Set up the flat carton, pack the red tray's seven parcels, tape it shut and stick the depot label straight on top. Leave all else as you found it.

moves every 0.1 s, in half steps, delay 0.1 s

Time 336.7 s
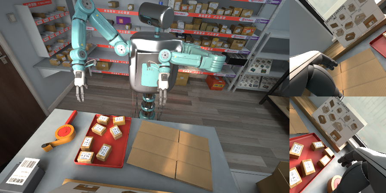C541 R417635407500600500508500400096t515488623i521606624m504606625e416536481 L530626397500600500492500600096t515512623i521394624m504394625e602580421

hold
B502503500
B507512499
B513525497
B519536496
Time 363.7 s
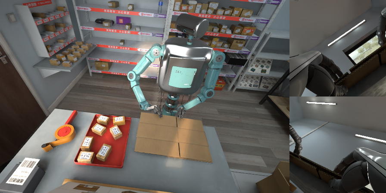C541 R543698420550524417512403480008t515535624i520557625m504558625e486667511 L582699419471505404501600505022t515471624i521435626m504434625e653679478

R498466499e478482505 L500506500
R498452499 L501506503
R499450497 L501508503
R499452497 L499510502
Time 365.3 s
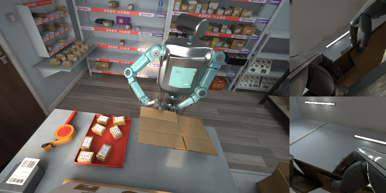C541 R542683419550524417513403480007t513533624i520554625m504557625e479661514 L567700420471504404501600504020t515470624i521435625m504435625e635677479

L498502496t500496501
Lt500496500
Lt500496500
Lt500495500i500502500
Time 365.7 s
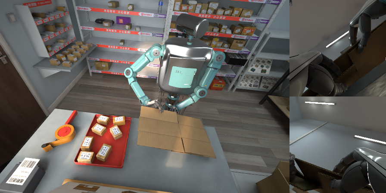C541 R542683419550524417512403480007t514534624i522555625m504557625e479661514 L566700420471504404501600504019t515465625i521432626m504431625e635677479

Lt500496500
Lt500496500
Lt500495500
Lt500498499i500505499
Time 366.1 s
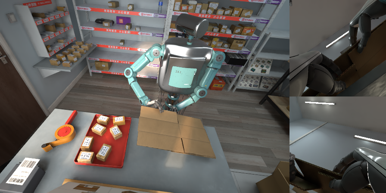C541 R542683419550524417512403480007t514534624i522555625m504557625e479661514 L566700420471504404501600504015t515461625i521431626m504431625e635677479

Lt501492497i500509498m500503499
Lt502485493i500515496m500506498
Rt507526489m501492496 Lt503479489i499520493m500509497
Lt502484492
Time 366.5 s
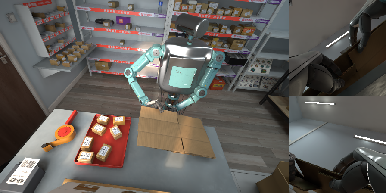C541 R542683419550524417513403480007t514534624i522555625m504557625e479661514 L566700420471504404501600504002t516451621i521435625m504434624e635677479

Ri498486494 Li499517494
hold
Li500516495
hold
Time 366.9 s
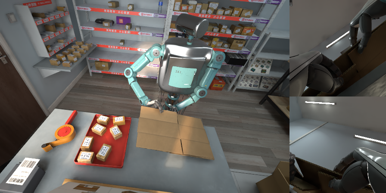C541 R542683419550524417513403480007t515534624i521555625m505556625e479661514 L566700420471504404501600504000t516451621i521436625m504435624e635677479

hold
R505508503t504516494i499491496m500495498
R504516505t501503500i500498500m500499500 L498502496
R497518505t500499500i500501500m500501500
R487516506t501499500i500502500m500502500 L499500494
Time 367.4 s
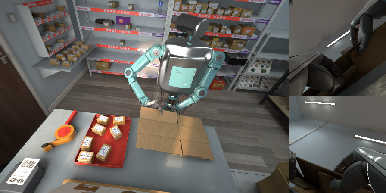C541 R542684420550524417513403480008t514533624i520556625m505557625e479662514 L566700420471504404501600504000t516451621i521436625m504436624e635677479

R466514504t501500499i500503500m500503500
R447510504t501501499i500504500m500504500
R431506502t500497499i500509500m500508500
R423502504t500491499i500514500m500513500
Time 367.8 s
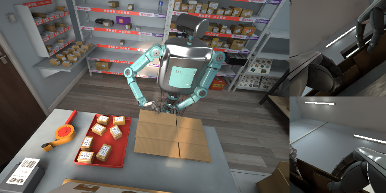C541 R534688421551524417512403480018t516527625i521559625m505560625e476659514 L566700420471505404501600505000t516450621i521437625m504436624e635677478

R421498503t499485499i500517500m500517500 L500500500
R428492503t499485499i501514500m500514500
R448470502t499488499
R471446500t500497500
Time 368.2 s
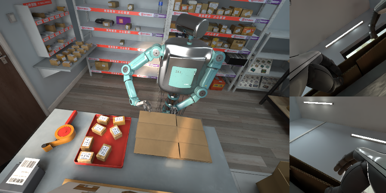C541 R518686421551524417513403480051t515511624i521577625m505578625e471652515 L566700420471505404501600505000t516450621i521437625m504436624e635677478

R498428496t500503501i500501500
R518420495t500507501e471454507
R537420495t500509501e478462505
R549424494t500509500e486476503
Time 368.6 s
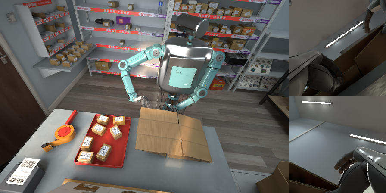C541 R518671421550524417513403479056t514508624i521579625m505579625e465643517 L566700420471505404501600504000t516450621i521436625m504436624e635677478

R560432492t502509500
R568440492t503508500
R575448492
R578456491
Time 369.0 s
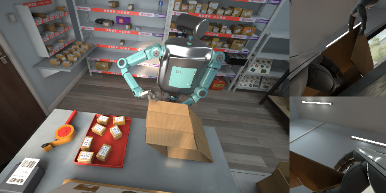C541 R532657419550524417513403479050t513514624i521579625m505580625e466645517 L566700420471505404501600505000t516450621i521437625m504436624e635677478

R581466489t504504500
R586474490 Lt501486493i499516494
R589486489t504504500m499499500e565576485
R591496489t505505500m499498500e578576484
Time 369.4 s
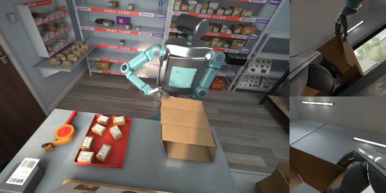C541 R547651417550524417513403480053t513513625i521581625m505581625e473655515 L566700420471505404501600505000t516450621i521437625m504436624e635677478

R591506489e585572484
R589516489t506505500i500498500e586564485
R584526489i500499500m500498500e579550483
R581534489m500499500e569538479
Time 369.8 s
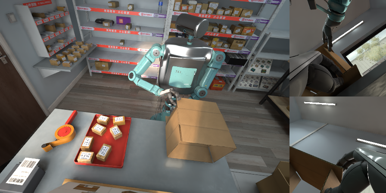C541 R568652415550524417513403480048t516516625i521579625m504579625e495673511 L566700420471505404501600505000t516450621i521437625m504436624e635677478

R575540492m500501500e556526477
R564542494t501500499m500501500e543518478
R539530495t501498500e527508484
R517516497t500497500e513504492
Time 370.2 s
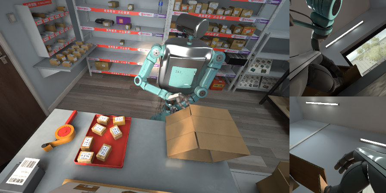C541 R582659413550524417513403480046t518518624i521579625m504579625e503676508 L566700420471505404501600505000t516451621i521437625m504436624e635677478

R508510498t501493501e503502495
Rt502490501
Rt503488501
Rt504486501
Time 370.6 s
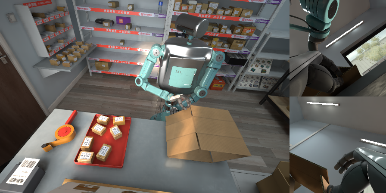C541 R584661413550524417513403480042t514522623i521579625m504579625e505677507 L566700420471505404501600505000t515451621i521437625m504437624e635677478

Rt504485501
Rt505484501
Rt505483501
Rt505482501
Rt506481501
Rt506480501
Rt506479501
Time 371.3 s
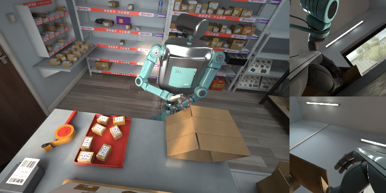C541 R584660413550523417512403480045t514519623i521579625m504579625e505677507 L566700420471505404502600505000t515451621i521438625m504437623e635677478

Rt507479501 Lt503484492
Rt507478500
Rt507478500
Rt507477499
Rt508477499
Rt508477499
Rt508476499
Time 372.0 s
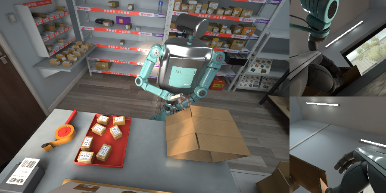C541 R584659413550523416512403481049t514516624i521579625m504579625e505677507 L567701420471505404502600505000t515452621i521438625m504438623e635677479

hold
R501512498 Lt502487494i500511496m500502499
R476494501t508476498 Lt501496498i500504499m500501500
R446476505 Lt500501500i500499500m500499500
R432464508 Lt500501500i500498500m500498500
R430464509t499501500 Lt500501500i500498500m500498500
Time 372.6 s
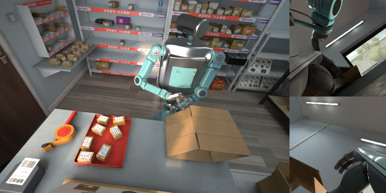C541 R576656414550524417513403479070t522495623i521579625m504579625e498674510 L566700420471505404501600505002t515454622i521437625m504437624e635677478

R431472510t495517502 Lt500502500i500498500m500497500
R431478507t494520501 L502500504t500508500i500495500m500495500
R422486509 L506500528t500516501i500496500m500496501
R417492510t498499500i500509500m500508500 L511498553t500517501i500499500m500498501
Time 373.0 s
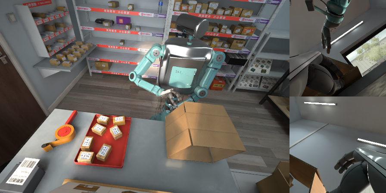C541 R561650415551524417513403479055t517509624i521579625m504579625e483665513 L566700421471505404502600505012t515459622i521433625m504433623e636678479

R419496511501500498500t499493500i500510500m500510500 L529492562503504502500t500521501i500495500m500494501
R424500510502500497500e436426510 L553486554505508503500t500516501i500490501m500489501e589510511
R440504508503498495500 L581478530508512503500t500515501i500484501m500484501e620498493
R453506505506498494500 L599470506511516505500t500514501i500482501m500482501e637484481
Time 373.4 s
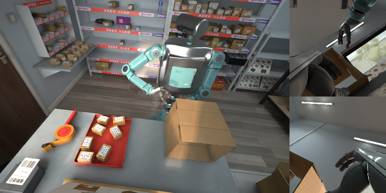C541 R544650418551524418511403478069t515505624i521588625m504589625e469650515 L574698433467508406500600508042t515481624i521426625m504424625e655680482

R460506502507498493500 L610468493512518508500t500512501i500487500m500487500e640470480
R462504503507498493500 L611468492512518508500i500494499m500494499e632456482
R461504505507498493500 L609468491510518507500t500504500m500500499e625444485
R461504505507498493500 L610468489510520507500m500501500e619432487
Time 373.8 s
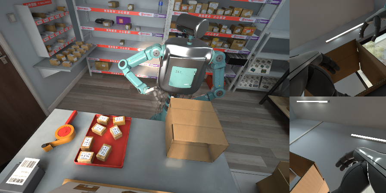C541 R537651419554526420507404474070t515504624i521589625m504589625e465644516 L594692432457514411498599517069t515494625i521411626m504409625e677674479

R461506505507496493500 L610468489512520508500e609424491
R462506503507496493500 L609468488513518506500e599416496
R465510498508498491500 L597470480513518506500
R471516493508498491500 L586472468512518508500
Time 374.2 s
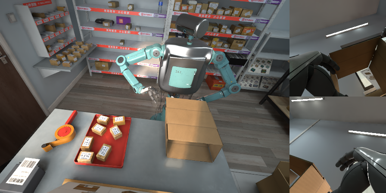C541 R527652420558527423502405468070t515504624i521589625m504589625e461635517 L620685430442521421497596528070t515495625i521411625m504410625e706653477

R477524480508496491500 L571474451512518508500
R484532470508496491500 L557476435511518505500
R489540462508496491500 L539480416511518505500
R496546455511496491500 L526482402513518506500
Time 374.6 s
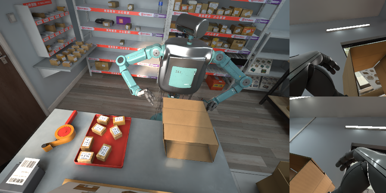C541 R523658415562528427497407462070t515504624i521589625m504589625e463640514 L634679419431525432498593537070t515495625i521411625m504410625e714640475

R501552448512496489500 L516484393514518507500
R502554446512496489500 L512484388514518507500e485486454
R503556445511496491500 L510484387513518506500e478490447
R503552449511496491500 L509486396512516503500e474494449
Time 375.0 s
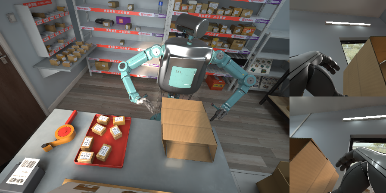C541 R524669404567528431491411455070t515504624i521589625m504589625e469649504 L637676397421527446499589546070t515495625i521411625m504410625e711637466

R502532468 L505490434508508503500e480498468
L503496478503502502500
R499500502500500500500
hold
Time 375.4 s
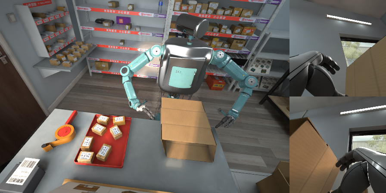C541 R524674399569528433489413451070t515504624i521589625m504589625e472651500 L638674385417528452500587550070t515495625i521411625m504410625e708637462

hold
hold
Le502508511
Le502518518
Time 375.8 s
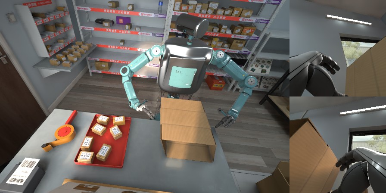C541 R524674399569528433488413451070t515504624i521589625m504589625e472651500 L638674385417528451500587550070t515495625i521411625m504410625e708637462

Le502522523
Le501524524
Le499524523
Le497524522
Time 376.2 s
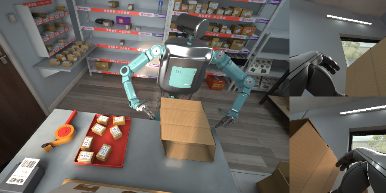C541 R524674399569528433489413451070t515504624i521589625m504589625e472651500 L638674385417528452500586550070t515495625i521411625m504410625e708641466

Le496526524
L500500500e495526523
Le495522518
hold
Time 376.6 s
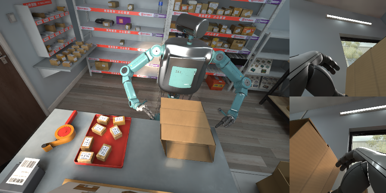C541 R524674399569528433489413451070t515504624i521589625m504589625e472651500 L638675385417528452500587550070t515495625i521411625m504410625e708646471

hold
hold
R508502462500498500500 L462502475500498500500
R518502426500496500500 L425502450500496500500
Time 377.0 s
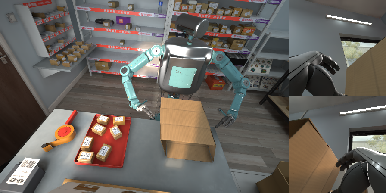C541 R524674398569528434489413451070t515504624i521589625m504589625e473652498 L637675385417528451500587550070t515495625i521411625m504410625e705649471

R527504422 L420502447
R535502444502498501500 L435502464501498498500
R543500471 L454500486
R548498486500500500500 L468498498
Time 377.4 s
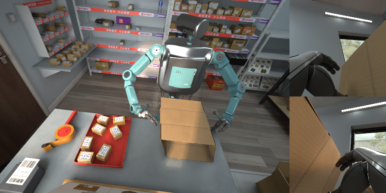C541 R530675385571528435490413451070t515504624i521589625m504589625e479655488 L622675376418528450499586550070t515495625i521411625m504410625e697655465

R542498494 L478498500500498500500
R535498497 L484500502
R530500498 L487500501
R524500499 L489500502t502502500
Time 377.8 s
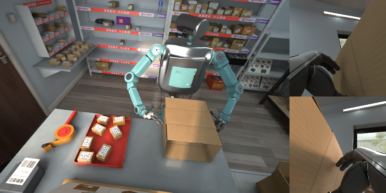C541 R539674383571528435489413451070t514504624i521590625m504589625e483658486 L618674376419529449499586550069t513494624i521411625m504410625e694657464

Lt504502500
R514502500 Lt506502500
Rt505499501 Li502500501
Ri503498501 Lt508503500i503500501
R513496499501498498500t506499501 L487496501502502501500
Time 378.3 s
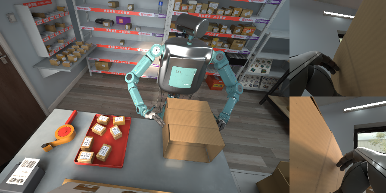C541 R540674383570529435490414451070t512505624i519591625m504589625e484658486 L618674375419529449499586550069t511495624i519411625m504410625e694657465

R512466496511498498500t506499500i504497501 L488466499514504500500t509503500
R513434494522496495500t507499500 L487434498524504499500t510503500i503499500
R512428496530494494500t504502500i502498500m500499500 L487428498532506499500
R512440496535494494500t503508500i501495500m500497500 L487440498536506500500t511502500i503498500
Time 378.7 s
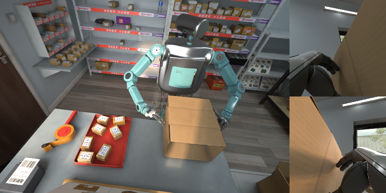C541 R540668382571533438488418443070t513504624i520589626m504589625e480655487 L618668375419534452499582558070t512496624i520412626m504410625e698654465

R513448492536496493500t503511500i501494500m500496500 L486450496538506501500i503498500
R513454492536496493500t503509501m500498500 L485456497539506502500t511501501
R513460494534494492500t505505501i503496501 L487460498539504502500i503497500
R513466494535494490500t505502501m500502500 L488466497539504502500
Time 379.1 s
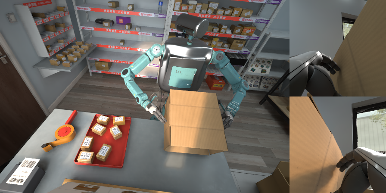C541 R540657381574546450487437423065t510507624i518589625m504586625e475649487 L618657374418545465502563577070t514496624i521412625m504410625e702649465

R513472494537496491500t506500500i503498500e495474478 L486474496539504502500t510501500
R513476494537496491500t506499500 L486478496538504501500
R513480494535496490500i503499500 L486482496538502501500t510502500i502497500
R514484493535498490500t506499501m500501500 L486486496539502502500
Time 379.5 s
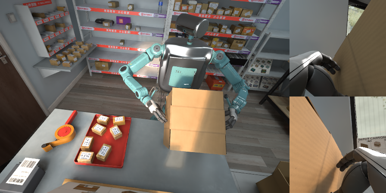C541 R539651380578554467485464408066t509507624i518588625m504588625e471639481 L618651373418554482503536593070t515495624i522411625m504410625e701646460

R514488493535498490500t506499501 L486490496539502502500
R514492493535498490500i503500500 L486494496539502502500
R514496493535498490500 L486498496539502502500
R513498492535498490500t506499500 L483502496539502502500i501497500
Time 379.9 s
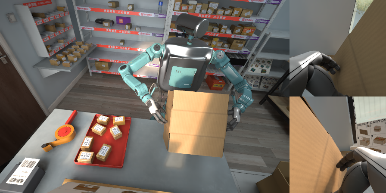C541 R539649379581556483485491402066t509507624i519588625m504588625e473635476 L618649372417556498504509599070t515495625i522411625m504410625e699642454

R513502492535500490500 L483506496539500502500t509503500
R514508493535500490500t506498501 L485510497539500502500
R513512494535500490500 L485514497539500502500i500498500
R514514493535500490500 L486518496539498502500t509504500
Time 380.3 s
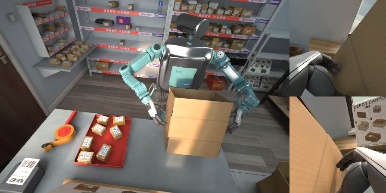C541 R539651378584553498485519403066t509507624i519588625m504589625e476633469 L618650371417554514504482598070t515495625i522410625m504410625e694639448

R514518493534500492500 L485520497539498502500
R515522496534502492500 L485522497538500501500
R515522496529502493500 L484524499529500500500t509503499
R515522496518502495500 L486524500521498502500t505502500i501500500
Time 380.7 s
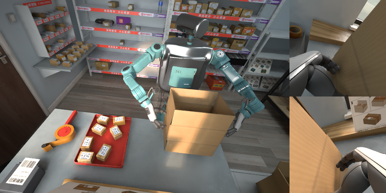C541 R539654377587549509486541410067t509506624i519588625m504589625e480632465 L618654370416548526504459591071t516496625i521410625m504410625e690638444

R516522498509500497500 L484526502512498501500t501496500i500503500m500502500
R513524502 L488524504t500492500i500506500m500503500
R501516503 L498516503t501494500i501504500
R483504503 L516506501m500501500
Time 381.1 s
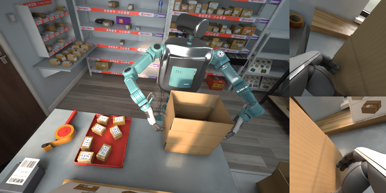C541 R539659377588546513487550414068t509506624i520588625m504589625e482633463 L618659369416546529503450587068t513494624i519410625m504412625e688639443

R453498505 L545498496t502499500i501502500m500499500
R432496505500502500500t502499499i500501500m500501500e477486516 L567496494t500504500i500498500
R452496504 L547496495t500505500i500497500m500498500
Rt500499500 L518500498
